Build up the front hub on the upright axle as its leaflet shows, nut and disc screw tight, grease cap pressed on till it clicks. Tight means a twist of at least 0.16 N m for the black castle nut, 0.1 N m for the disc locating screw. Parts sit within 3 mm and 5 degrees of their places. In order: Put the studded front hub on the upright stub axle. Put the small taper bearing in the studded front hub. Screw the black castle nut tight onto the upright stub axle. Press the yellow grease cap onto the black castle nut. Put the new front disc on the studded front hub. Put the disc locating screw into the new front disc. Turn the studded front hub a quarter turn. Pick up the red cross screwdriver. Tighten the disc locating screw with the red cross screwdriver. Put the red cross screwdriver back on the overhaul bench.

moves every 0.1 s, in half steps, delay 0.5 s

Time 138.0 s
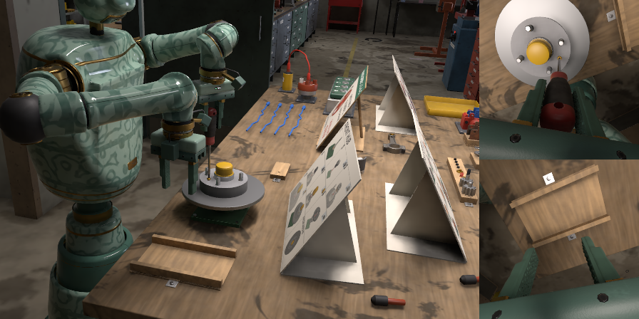C523 R469622487500600500592500460056e406572454 L483607548498600503415500447033e485557619

L494504501500614502500
L496504503500612502500
L497504504500612502500e503500506
L497502504500612502500
L497502506500614502500
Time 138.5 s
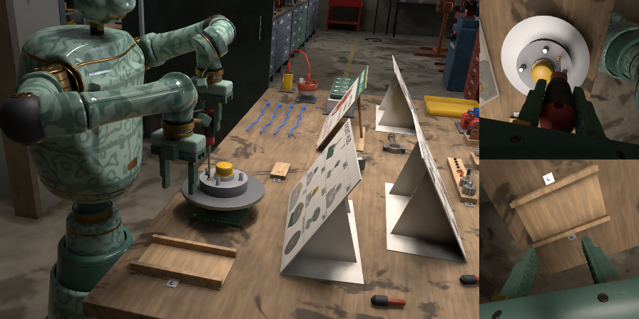C523 R469622487500600500592500460056e406573454 L482607548501600503412500547033e484553619

L497504506500614502500
L499504506500614500500
L499498504502586500500
L500488502502542500500
L498484500502500500500
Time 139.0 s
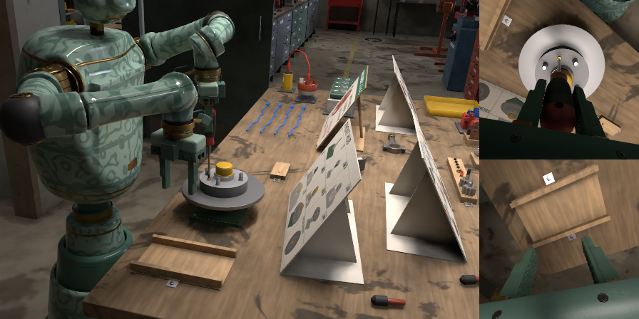C523 R469622487500600500592500460056e406573454 L481607549503600500497500600033e484551620

L498488500500468500500
L498496498500438500500
L498500498500410500500
L499500496500394500500e503514492
L501498496498390498500
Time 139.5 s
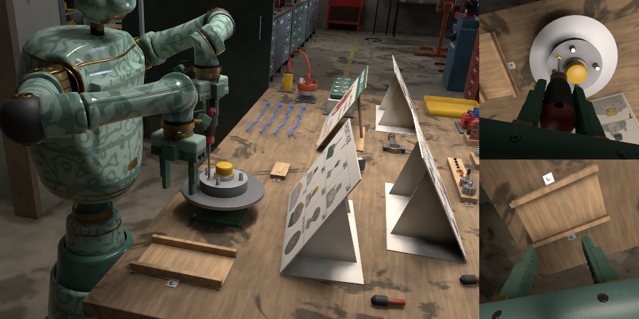C523 R469622487500600500592500460056e406573454 L482606549503600498563500577033e483549623

L502498498500388498500
L500498498500388500500
L501500496500388500500
L502500498500388498500
L504498501500388498500
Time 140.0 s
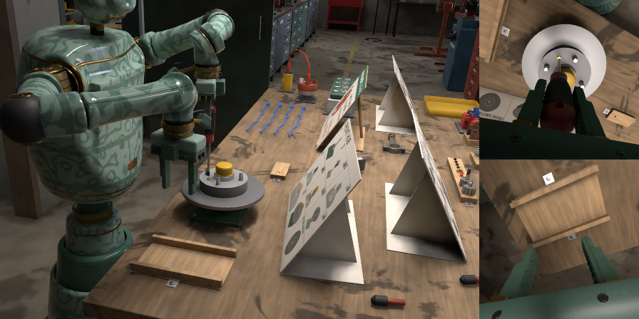C523 R469622487500600500592500460056e406573454 L481605548502600501493499600033e483550621

L504498501498388498500
L504500501500386498500
L504500503500388500500e508520499
L502498502500388500500
L501498504500388498500
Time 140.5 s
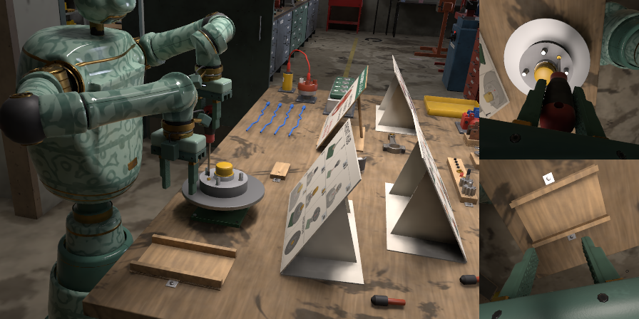C523 R469622487500600500592500460056e406573454 L482605548501600503410499543033e483552619

L501498504500386498500
L499500506500386500500
L499500506500388500500
L499500506502388500500e509526507
L497498504502388500500
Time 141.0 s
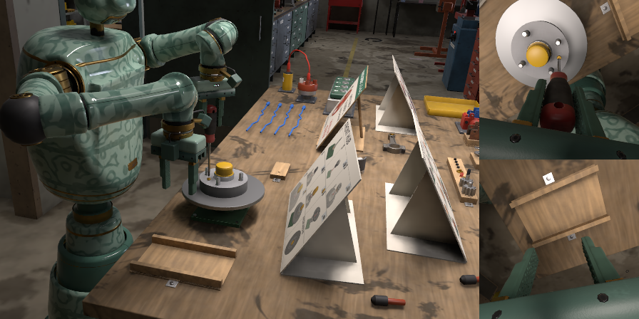C523 R469622487500600500592500460056e406573454 L483605548498600502419500442033e485556619

L497500504500388498500
L496498503500388498500
L494498503500388500500
L496500503500412500500
L498500502500458500500
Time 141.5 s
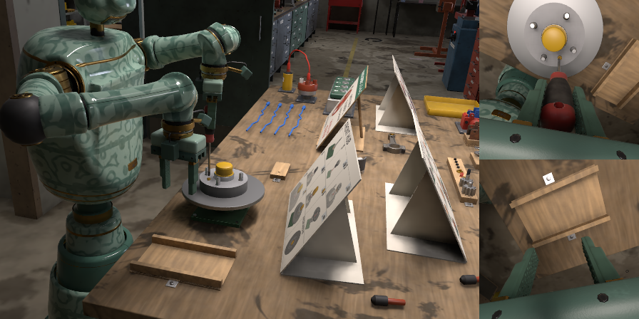C523 R469622487500600500592500460056e406573454 L483605549497600500512500401033e487561621

hold
L498498500500498500500
hold
hold
L500502502
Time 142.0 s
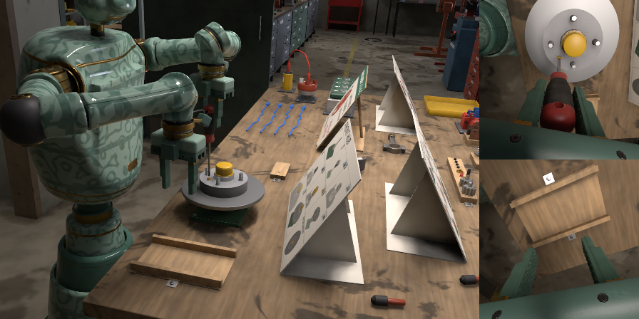C523 R469622487500600500592500460056e406573454 L483605550499600497586499449033e489566622

L500506502
L500510500
L498512500500502500500
L498508500500514500500
L500504502500526500500
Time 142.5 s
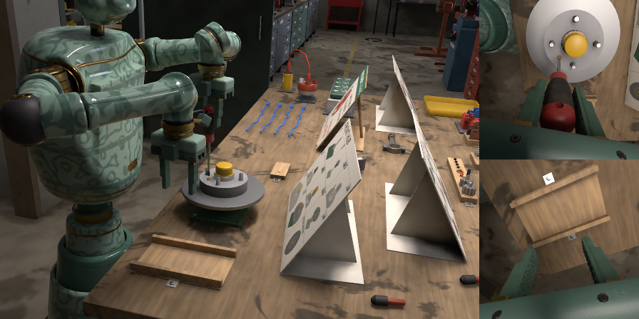C523 R469622487500600500592500460056e406573454 L483605550499600497587500451033e489566622

L502504500502536502500
L502504500502548500500
L500504500500576500500
L500504500500600500500e496490497
L502504498502610500500
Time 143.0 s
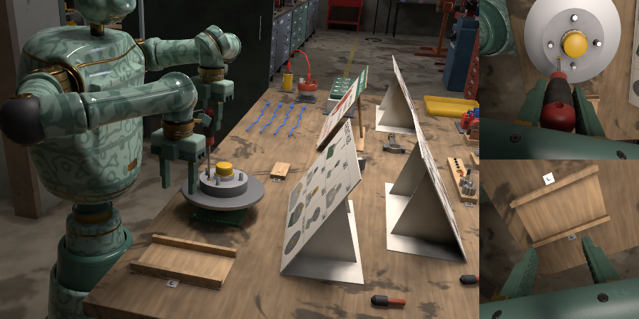C523 R468622487500600500592500460056e406573454 L483607550499600497583499445033e489567622

L503504496502610500500
L501504496500612500500
L500504498500614500500
L498504498500614500500
L499504496500612500500
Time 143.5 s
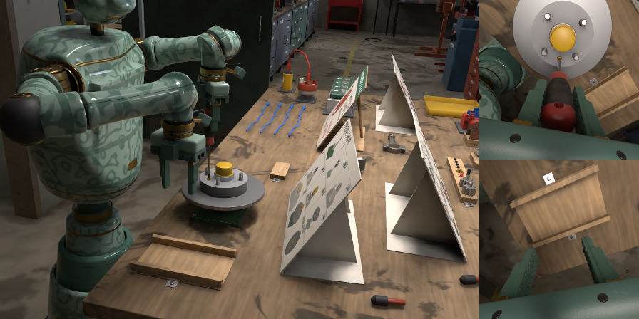C523 R469622487500600500592500460056e406573454 L483607549497600498531499405033e488564622

L496504497500612500500
L496504497498612500500e497494496
L496502499498612500500
L496502499498612500500
L496504499500614500500
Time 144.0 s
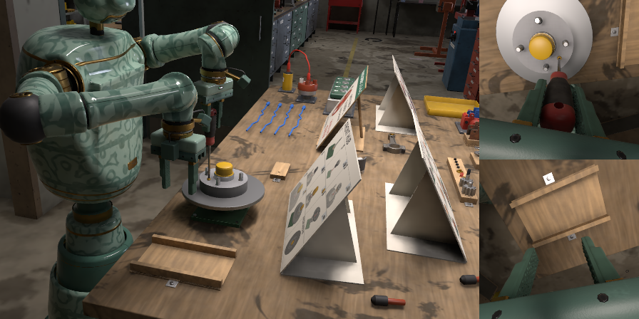C523 R469622487500600500592500460056e406572454 L483607548497600502433499426033e486558620

L496504499500612500500
L496502501500612502500
L496502501500612502500
L496502503500612502500
L497502504500612502500
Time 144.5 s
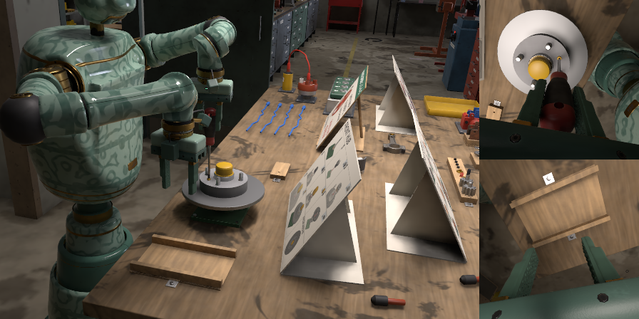C523 R469622487500600500592500460056e406573454 L482607548500600503402500521033e484554619

L497502506500612502500
L497502506500612502500e505500511
L499504504500612500500
L499502504502604500500
L500494502502566500500
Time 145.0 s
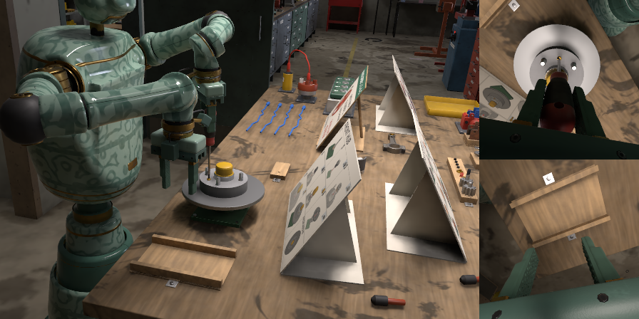C523 R469622487500600500592500460056e406573454 L481607548503600501470500595033e483551620

L500486502500520502500
L498484502500482500500
L498492500500454500500
L498498498500424500500
L499500496500400500500
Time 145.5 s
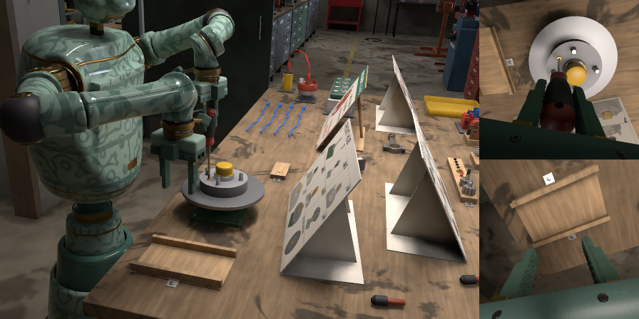C523 R469622487500600500592500460056e406572454 L481607549503600498563500578033e484549622

L499498496500390498500
L501498496500388498500e501512490
L501498496500388500500
L502500498500388500500
L504500499500388498500
